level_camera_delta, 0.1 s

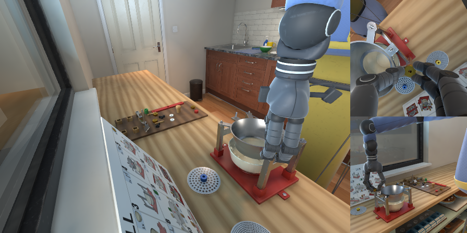R 215 279 312, 0 100 0, -32 0 -95, 15, tips 0 -20 176, 15 19 178, -15 17 177. Base. Camera 455, -3 49 87, 100 6 0

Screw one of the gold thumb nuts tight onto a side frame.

R500499500500541500485t500505498i500495498m500496499 B500500500
